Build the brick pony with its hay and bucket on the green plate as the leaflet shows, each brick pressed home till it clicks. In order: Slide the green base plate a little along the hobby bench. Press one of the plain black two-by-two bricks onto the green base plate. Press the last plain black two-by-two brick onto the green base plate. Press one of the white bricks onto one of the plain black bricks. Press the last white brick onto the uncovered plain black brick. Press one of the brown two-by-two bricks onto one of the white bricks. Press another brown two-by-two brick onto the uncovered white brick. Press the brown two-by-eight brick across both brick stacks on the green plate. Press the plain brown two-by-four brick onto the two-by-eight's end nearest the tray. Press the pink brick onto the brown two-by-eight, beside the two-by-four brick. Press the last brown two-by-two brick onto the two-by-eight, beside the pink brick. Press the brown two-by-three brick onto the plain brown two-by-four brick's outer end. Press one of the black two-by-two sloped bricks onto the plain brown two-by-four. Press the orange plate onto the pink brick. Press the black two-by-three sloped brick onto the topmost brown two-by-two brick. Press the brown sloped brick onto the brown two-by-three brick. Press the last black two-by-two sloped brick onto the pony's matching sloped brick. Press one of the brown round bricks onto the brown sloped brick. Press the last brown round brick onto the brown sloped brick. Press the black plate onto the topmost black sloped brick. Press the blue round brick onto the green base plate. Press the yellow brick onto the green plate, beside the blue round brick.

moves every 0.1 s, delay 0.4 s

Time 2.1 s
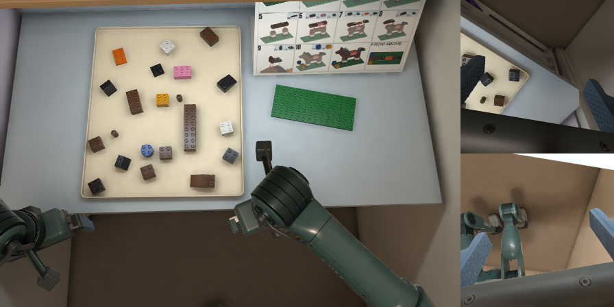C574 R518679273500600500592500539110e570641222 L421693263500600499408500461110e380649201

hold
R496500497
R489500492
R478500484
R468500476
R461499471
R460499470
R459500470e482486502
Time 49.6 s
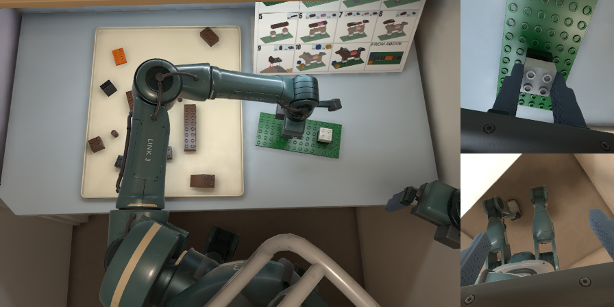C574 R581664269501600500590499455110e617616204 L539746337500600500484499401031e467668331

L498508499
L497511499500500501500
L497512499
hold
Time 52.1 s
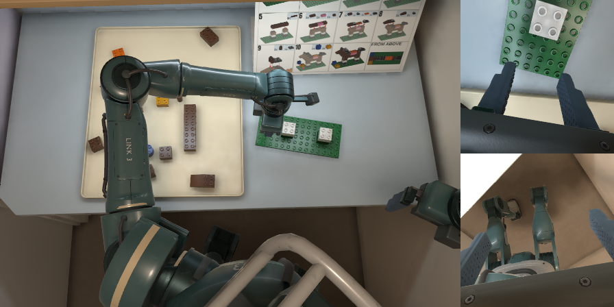C574 R581664269501600500590499455110e617615204 L522740339500600501488501401048e450664330

L436500485499494501500
L438502482499494501500
L441507480500495501500
L447512480500496501500
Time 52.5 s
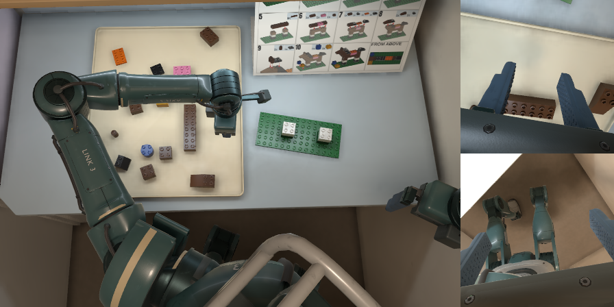C574 R581664269501600500590499455110e617616204 L496736336501600501496501400048e424664320

L459514483500497501500
L476515489
L490511495499499501500
L497505498
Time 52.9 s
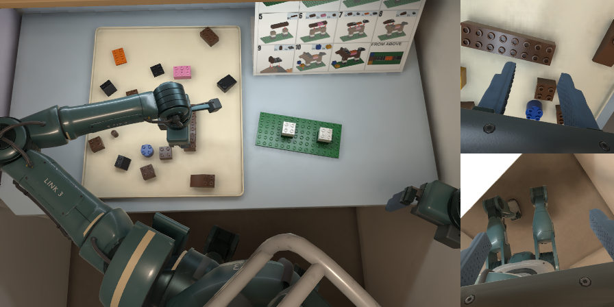C574 R581664269501600500590499455110e617616204 L470737328501600500504500400048e400671300

hold
hold
hold
L502511500
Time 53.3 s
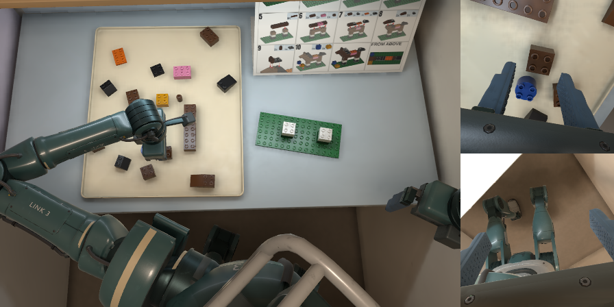C574 R581664269501600500590499455110e617616204 L458743323500600500507500400048e393676287

L503522499
L502524498
L501518500501499499500
L500512500
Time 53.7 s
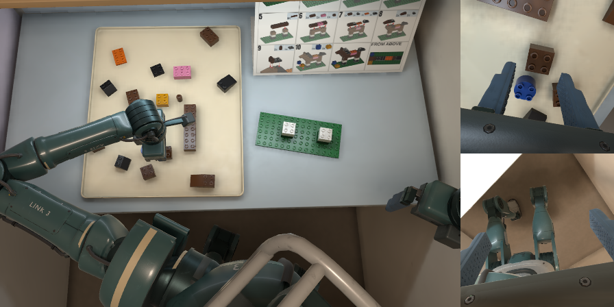C574 R581664269501600500590499455110e617616204 L458745323500600500507500400048e393676288

L500507500500500500500
hold
hold
L500500500500500500472
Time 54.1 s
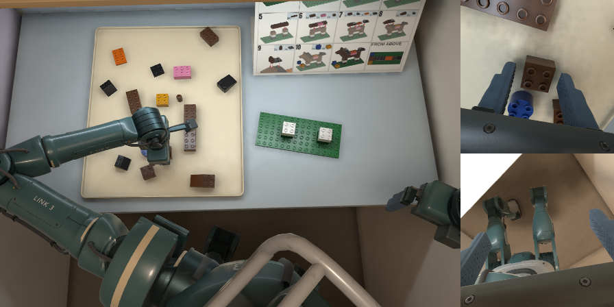C574 R581664269501600500590499455110e617616204 L459753322500600500508500400048e394676290

hold
hold
hold
hold
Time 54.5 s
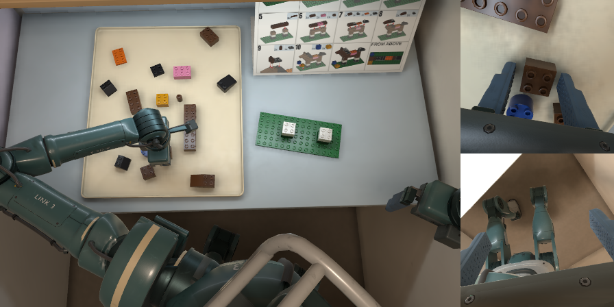C574 R581664269501600500590499455110e617616204 L459754322500600500508500400047e394676291

hold
hold
hold
L502490500
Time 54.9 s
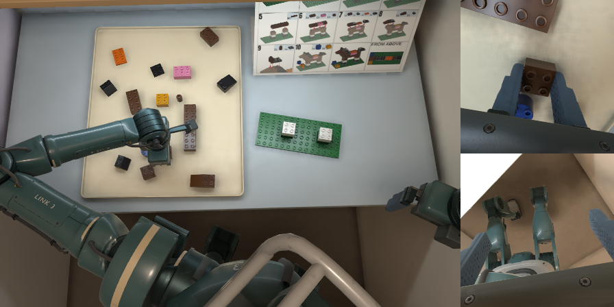C574 R581664269501600500590499455110e617616204 L459754322500600500508500400031e394675291

L507480501
L524473503500502500500
L542471504500503500500
L553474505500504500500e538481548
L558480505500504500500
L560485506500504500500
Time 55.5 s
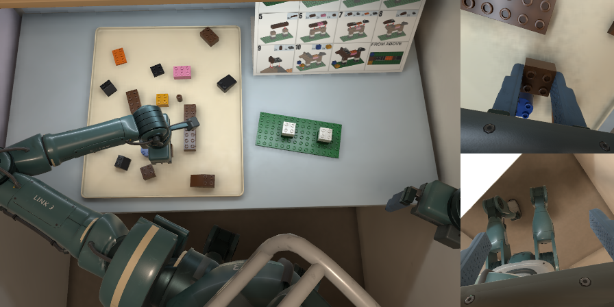C574 R581664269501600500590499455110e617616204 L461748323500600500508500400031e394675291

L561488506500504499500
L561490506500504499500
L562492505500505499500e561489528
L562494505500505499500e562491522
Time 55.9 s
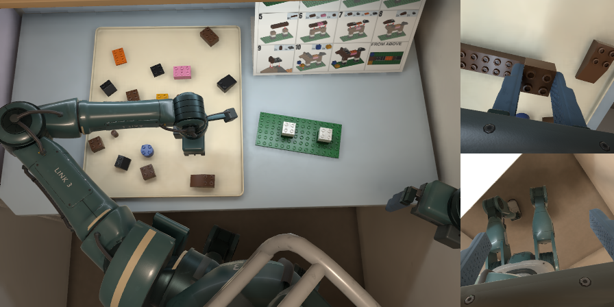C574 R581664269501600500590499455110e617615204 L484738325499600500502500400031e409668310

L561495506500504499500e560493515
L562497506500504499500
L562498507500505499500
L561501507500505500500
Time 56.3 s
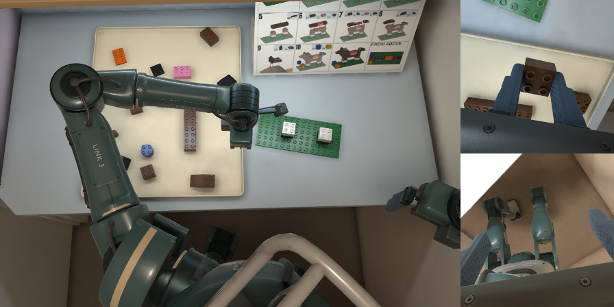C574 R581664269501600500590499455110e617615204 L514734328499600500495500400031e441661327

L559504507501504500500
L556508506501503499500
L550512506500503499500
L533513505
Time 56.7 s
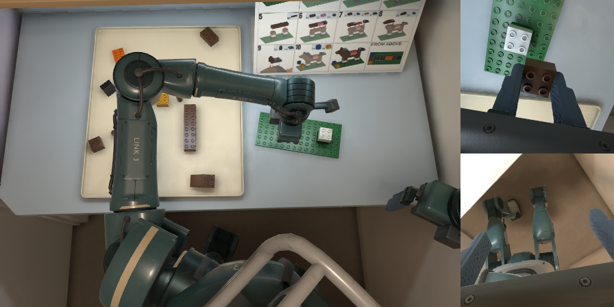C574 R581664269501600500590499455110e617616204 L538733331500600499489499401031e461661331

L517513503501501499500
L506508503
L501503502
hold
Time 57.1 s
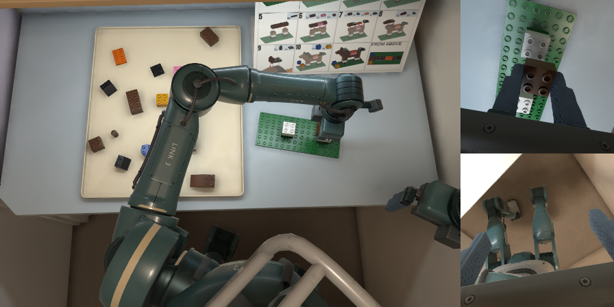C574 R582664269501600500590499455110e617616204 L561737333499600499484499401031e488667327

hold
hold
hold
L500503501
L500506501
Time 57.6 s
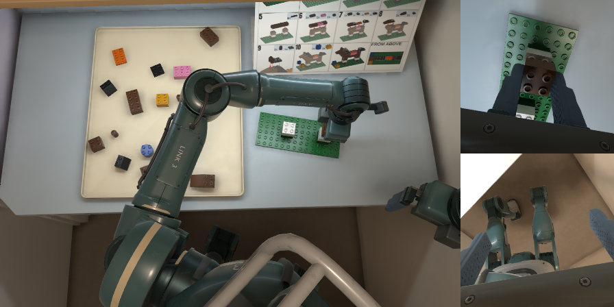C574 R581664269501600500590499455110e617616204 L563740333500600500484500401031e489668327

L500508500
L500507500
L500506500
L500505500
L499506500
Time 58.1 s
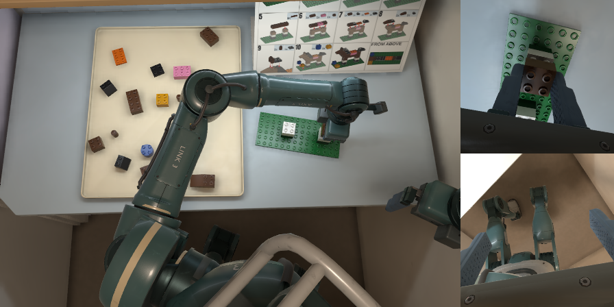C574 R581664269501600500590499455110e617616204 L563742334500600500484500401031e490670327

L499509499
L498512499500500501500
L498514499
L497515499
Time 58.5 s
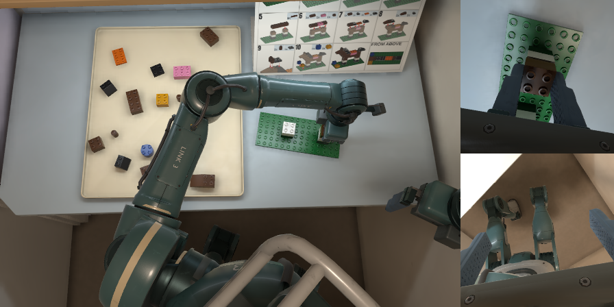C574 R581664269501600500590499455110e617615204 L563743334500600500484500401031e490670327

L498514499
L499507500
L500500500
L501499500500500500500
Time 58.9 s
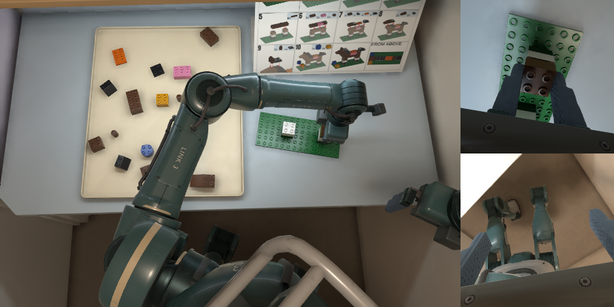C574 R581664269501600500590499455110e617615204 L563743334500600500484500401031e490670327

hold
hold
hold
L499500500500500500510
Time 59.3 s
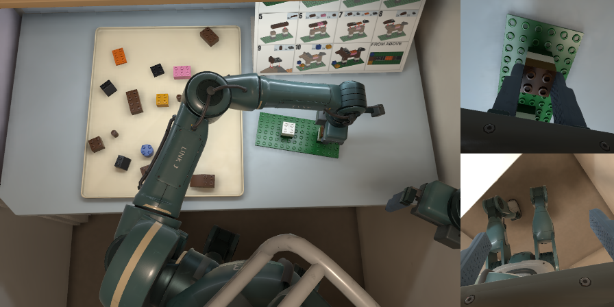C574 R581664269501600500590499455110e617616204 L563744334500600500484500401031e490671327

L499500500500500500508
hold
hold
L500498500
L500490501
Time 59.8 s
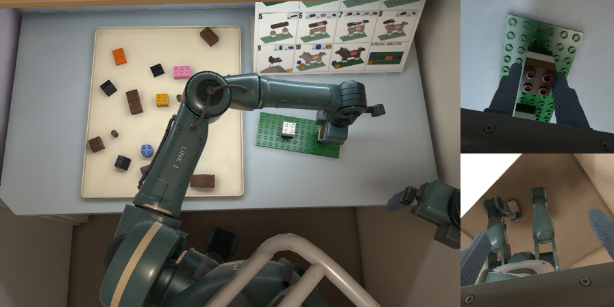C574 R581664269501600500590499455110e617616204 L563744334500600500484500401039e490671327

L496482502
L479479510500498500500
L460481519500496500509
L449486522500494500500e450486510
L444491520500493500500e447488507
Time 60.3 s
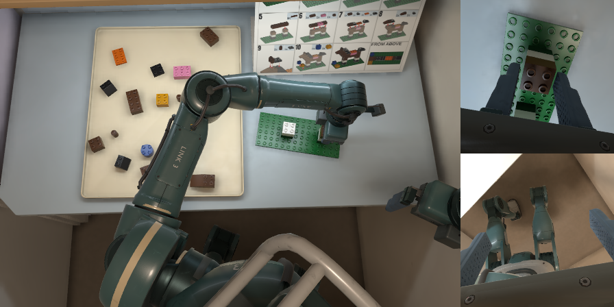C574 R581664269501600500590499455110e617616204 L563741334500600500484500401039e489669327

L442494515499492500500
L441496511499492500500
L440497507500492501500
L441498503500492501500
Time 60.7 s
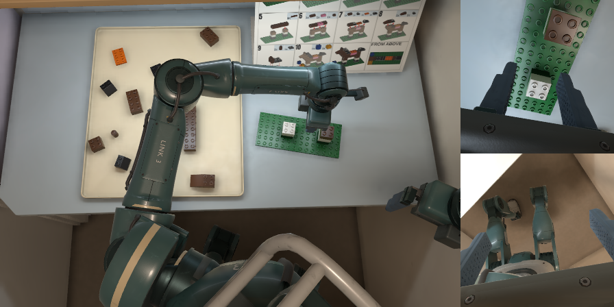C574 R581664269501600500590499455110e617615204 L545734341500600501490501400048e468663331

L441500498500492501500
L440501494500493500500
L441502489499493500500e445503476
L441503485499492501500e446505471
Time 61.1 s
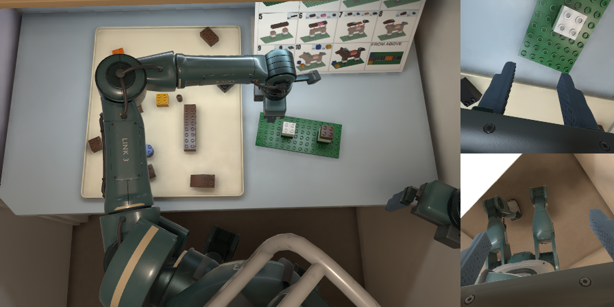C574 R581664269501600500590499455110e617615204 L523732345501600501501501400048e450662330

L443504481500492501500e447510466
L445505477500492501500e450513461
L447506473499492501500
L449507469499492501500
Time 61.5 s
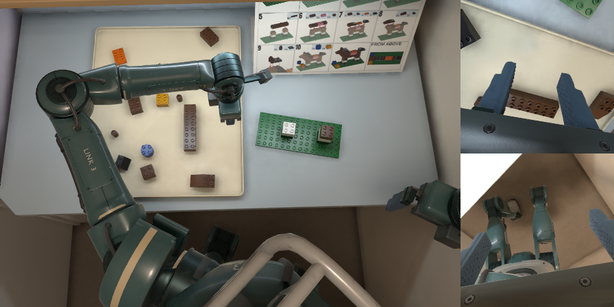C574 R581664269501600500590499455110e617615204 L494732341501600500514500401048e419664318

L451508466500492501500
L454510464500493501500
L460513463499494501500
L466515465499495501500
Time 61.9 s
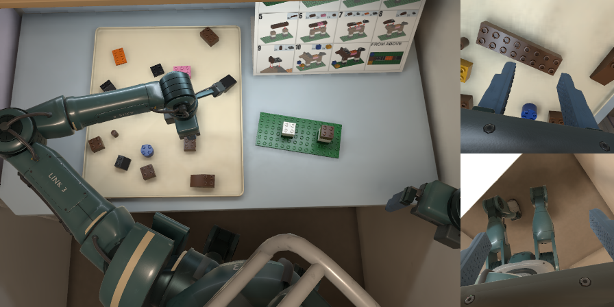C574 R581664269501600500589499455110e617616204 L473734332501600500524500403048e403669304

L478514475500497500500
L488512486500498500500e496506476
L496507495e499504492
L499502499
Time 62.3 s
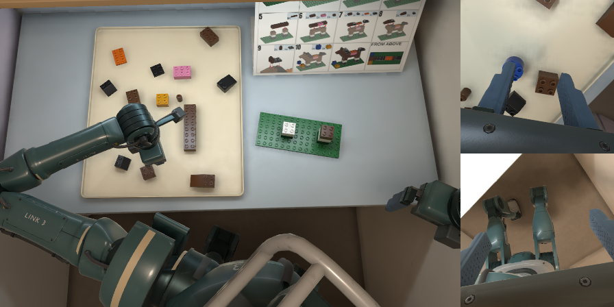C574 R581664269501600500590499455110e617616204 L452739315500600500535500406048e387680272

hold
hold
L500511500500501500500
L501521501500502500500
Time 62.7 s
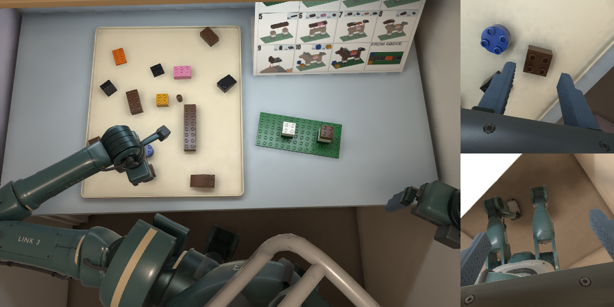C574 R581664269501600500590499455110e617615204 L448743309501600500537500407048e386682265

L501522501
L500518500
L500512500
L500507500
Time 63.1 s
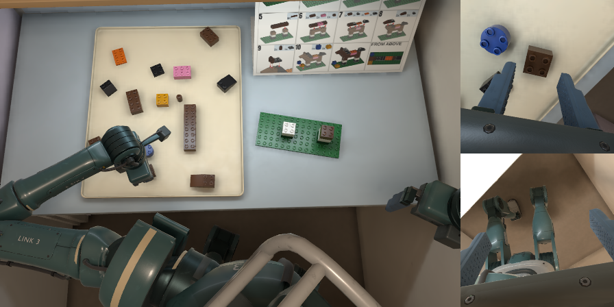C574 R581664269501600500590499455110e617615204 L448746309500600500536500407048e386681267

hold
hold
L500500500500500500472
hold
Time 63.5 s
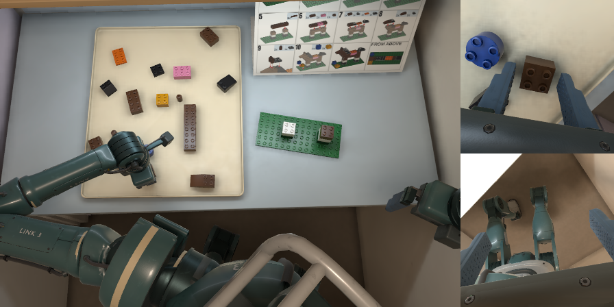C574 R581664269501600500590499455110e617615204 L448753309500600500536500407048e387680269

hold
hold
hold
hold
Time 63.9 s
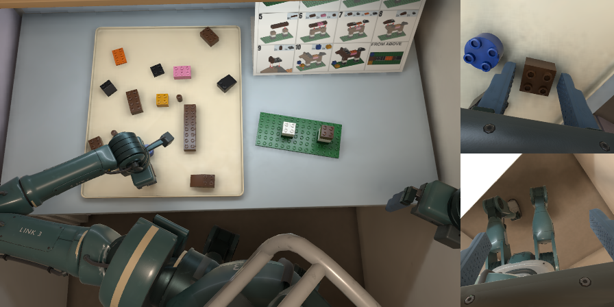C574 R581664269501600500590499455110e617615204 L448753309500600500536500407040e387680269

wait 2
L505492505500501500500
L512484512
L525479525500504500500
L537478535500508500500
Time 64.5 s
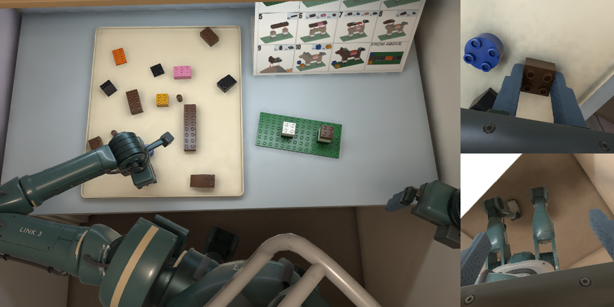C574 R581664269501600500590499455110e617615204 L448754309500600500536500407031e387680269

L547479538500510500500
L553482536500510500500
L556484532500510499500e546475558
L558486528500511499500e551475551
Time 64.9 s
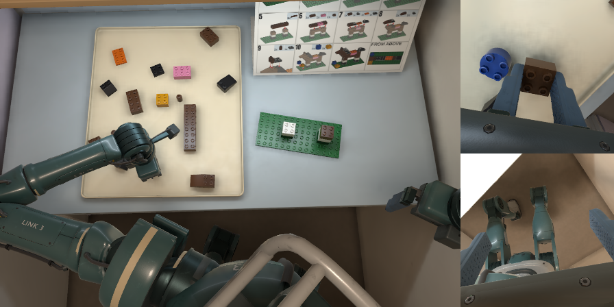C574 R581664269501600500590499455110e617615204 L455747317500600500531500405031e392676285

L560488523501511500500e554480544
L562490518501510500500
L564492514500510499500
L564494510500510499500
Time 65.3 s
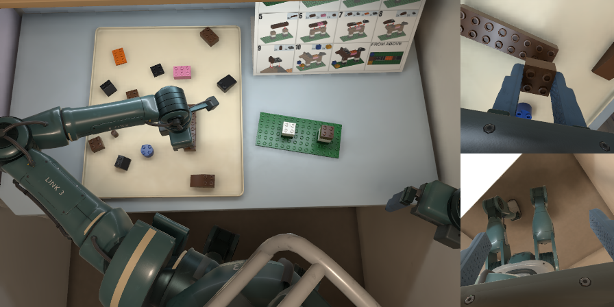C574 R581664269501600500589499455110e617615204 L475740330500600499519499402031e405669306

L564496504500511499500
L565499499500511499500e562497514
L561503495501509500500
L552508493501507500500
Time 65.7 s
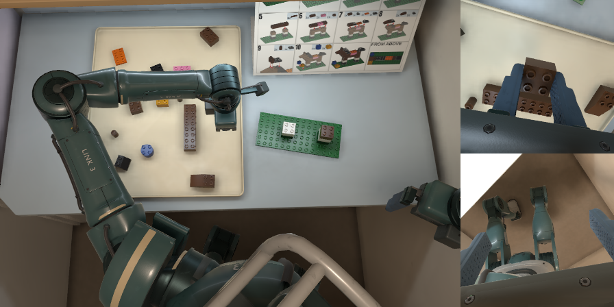C574 R581664269501600500590499455110e617615204 L505735340500600499501499400031e437661326

L536511493500505499500
L519512496
L507507499
L501503500
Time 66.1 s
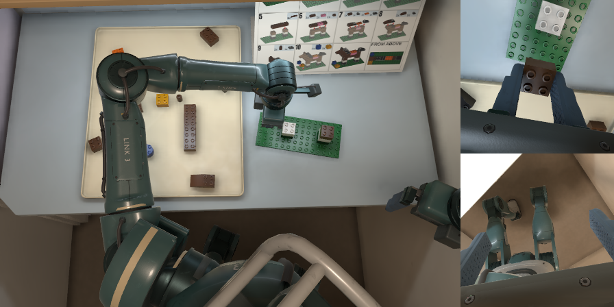C574 R581664269501600500590499455110e617616204 L529735340500600500488500401031e456661330

hold
hold
hold
hold
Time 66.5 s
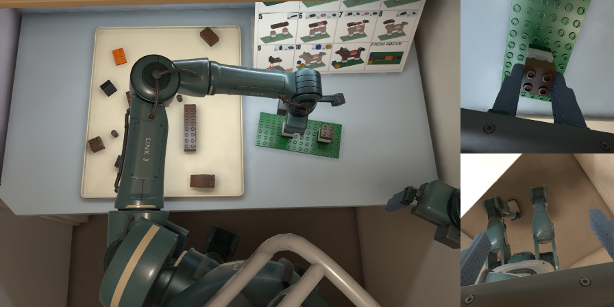C574 R581664269501600500590499455110e617616204 L540739338501600500484500401031e467664331

L499503499
L499507499
L499508500
L500506500
L500506500
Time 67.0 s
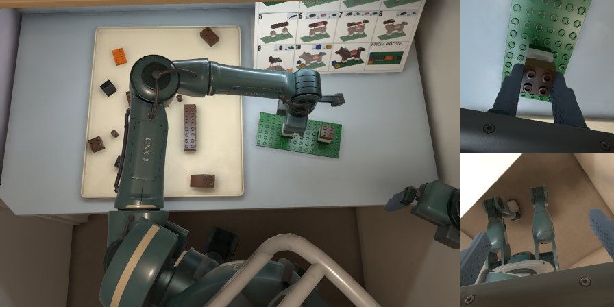C574 R581664269501600500590499455110e617616204 L539739338501600500484500401031e467664331

L500506500
L499507500
L498508500500500501500
L498511500
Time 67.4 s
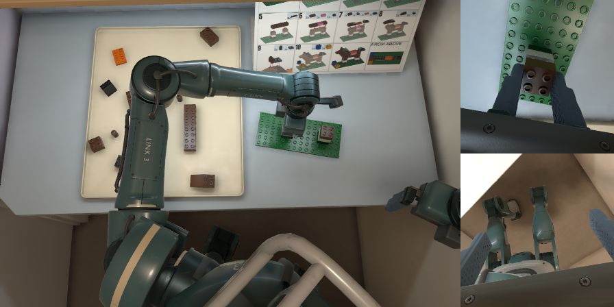C574 R581664269501600500590499455110e617616204 L539742337500600500484500401031e467666331

L497513500
hold
hold
L498506500
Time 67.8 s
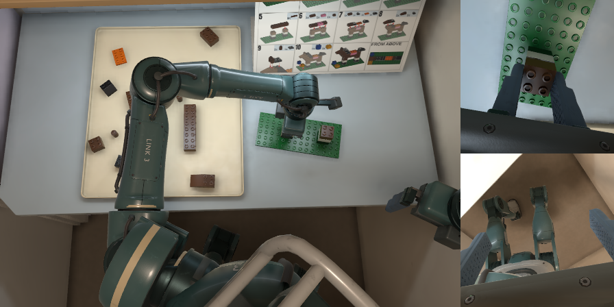C574 R581664269501600500590499455110e617616204 L539743337501600500484500401031e467666331

L500501500
L500500500500500500500
hold
hold
hold
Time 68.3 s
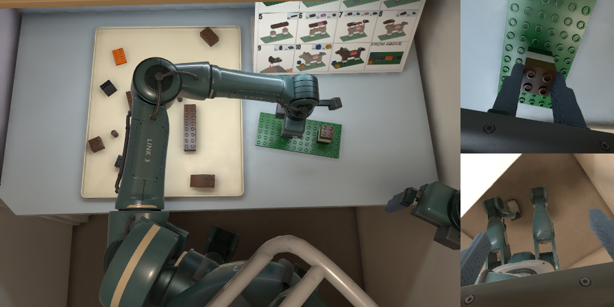C574 R581664269501600500590499455110e617616204 L539744337500600500484500401031e467666331

L500500500500500500510
L500500500500500500508
hold
hold
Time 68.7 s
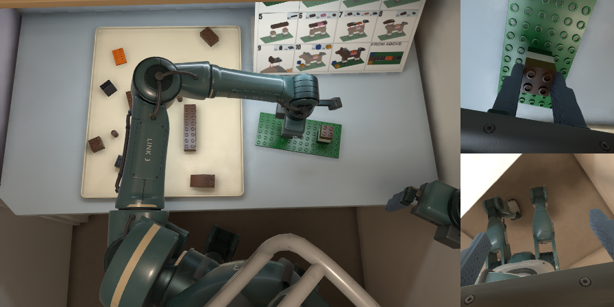C574 R581664269501600500590499455110e617616204 L539744337500600500484500401031e467666331

L499499500500501500500
L495492500500503500500
L488485501500506500500
L474482502500515500500
L461483502500524500509
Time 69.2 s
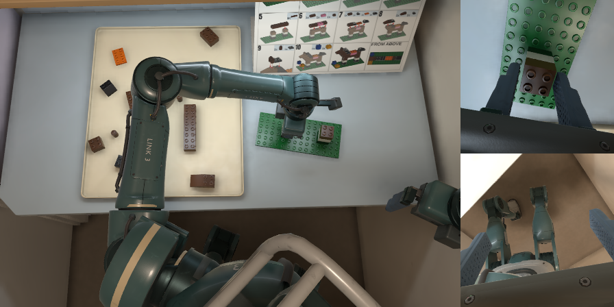C574 R581664269501600500590499455110e617616204 L539744337500600500484500401039e467666331

L454487503500529500500e455492495
L451491503500531501500e454495492
L451496503500530501500e454499489
L451498503500530501500
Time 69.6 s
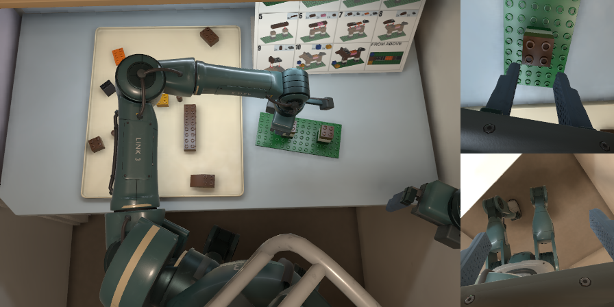C574 R581664269501600500590499455110e617616204 L531738338500600500468500405039e460664331

L451499503500531501500
L451502503500531501500
L451505503500530501500
L452507502500530501500
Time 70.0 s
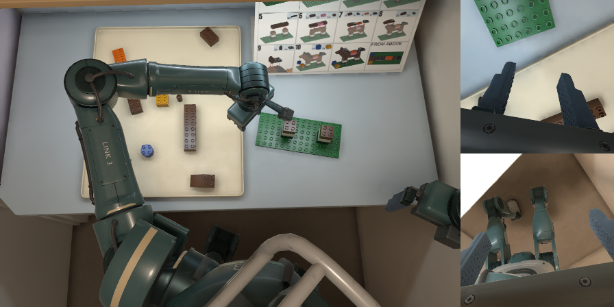C574 R581664269501600500589499455110e617615204 L510734339500600500430500429048e440662327

L456511502500528500500
L461515502500524500500
L474516502500516501500
L486515502500508501500
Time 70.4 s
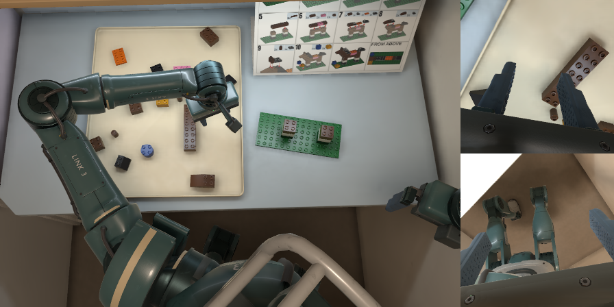C574 R581664269501600500590499455110e617615204 L489735340500600500405500468048e420665318

L495509501
hold
L500500500501500500500
hold
